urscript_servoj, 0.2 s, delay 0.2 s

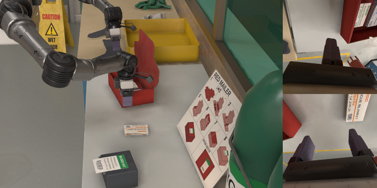R joints 66 59 -85 104 76 -77 41, 483 -330 921, 0 3 -100, 8 -100 -3, 79. L joints 65 44 -83 115 72 -70 72, 457 126 949, 7 -30 -95, 3 -95 30, 0. Torso joints 396. Camera 413 -1868 1827, 8 86 -50, 100 -8 1
servoj([1.1545, 1.0358, -1.4785, 1.8175, 1.3187, -1.3475, 0.7147]) # right
rq_move(40) # right
servoj([1.1411, 0.7698, -1.4478, 2.0029, 1.2563, -1.2293, 1.2529]) # left
rq_move(255) # left
set_torso([0.396])

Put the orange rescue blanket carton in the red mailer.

servoj([1.1027, 1.1612, -1.4657, 1.7785, 1.3183, -1.2953, 0.6518]) # right
servoj([1.1417, 0.7708, -1.4478, 2.0018, 1.2572, -1.2298, 1.2510]) # left
rq_move(254) # left
